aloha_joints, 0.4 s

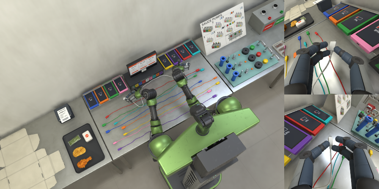R joints -5 19 109 -24 -79 118, 648 -329 871, 27 -83 -50, -81 -47 35, 9, tips 0 -14 146, 12 18 146, -12 6 142. L joints -19 18 105 -34 -79 131, 640 217 847, 29 82 -50, 82 -48 -32, 11, tips 0 14 146, 12 -18 147, -12 -10 144. Torso joints 434. Base. Camera -217 350 2608, 42 -13 -90, -47 -88 -10
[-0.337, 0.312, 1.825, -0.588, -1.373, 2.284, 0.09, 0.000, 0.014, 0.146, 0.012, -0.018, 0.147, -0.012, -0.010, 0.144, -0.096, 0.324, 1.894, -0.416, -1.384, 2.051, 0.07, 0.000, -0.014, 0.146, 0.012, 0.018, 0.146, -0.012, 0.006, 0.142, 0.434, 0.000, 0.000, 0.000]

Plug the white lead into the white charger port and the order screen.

[-0.459, 0.265, 1.908, -0.422, -1.334, 2.093, 0.00, 0.000, 0.000, 0.141, 0.012, -0.018, 0.147, -0.012, 0.019, 0.126, -0.119, 0.286, 2.068, -0.184, -1.462, 1.779, 0.00, 0.000, -0.001, 0.141, 0.012, 0.018, 0.146, -0.012, -0.021, 0.122, 0.434, 0.000, 0.000, 0.000]
